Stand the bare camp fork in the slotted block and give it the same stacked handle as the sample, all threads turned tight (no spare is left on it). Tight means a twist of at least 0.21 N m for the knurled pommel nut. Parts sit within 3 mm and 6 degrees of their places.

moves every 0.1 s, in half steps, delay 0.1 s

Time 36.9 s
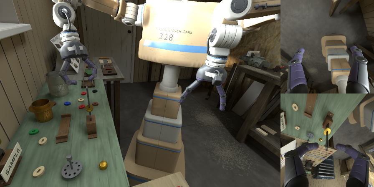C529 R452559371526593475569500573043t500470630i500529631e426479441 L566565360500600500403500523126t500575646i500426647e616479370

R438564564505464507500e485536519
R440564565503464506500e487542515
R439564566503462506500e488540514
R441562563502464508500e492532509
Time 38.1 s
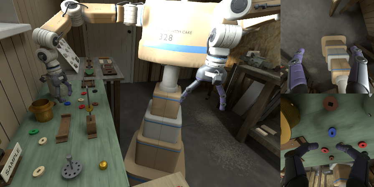C529 R413603409521598501497500600043t500470630i500529631e421500449 L566565360500600500403500523126t500575646i500426647e616479370

R489534515498490503500
R498516508
hold
R503496502499500502500
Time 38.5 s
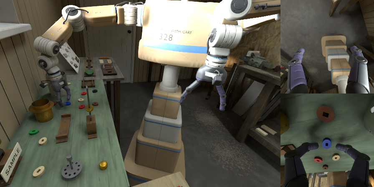C529 R410610412520598502490500600043t500470630i500529631e422506448 L566565360500600500403500523126t500575646i500426647e616479370

hold
hold
hold
R504504500500498500500t500513500i500488500
R506512501
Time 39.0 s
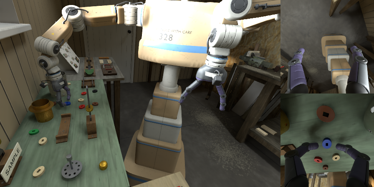C529 R410610412519598501490501599042t500470630i500529631e421506448 L566565360500600500403500523126t500575646i500426647e616479370

R506512501t500511500i500488500
R504508500t500506500i500495500
Rt500494500i500498499
R503502502t500496499i500494497
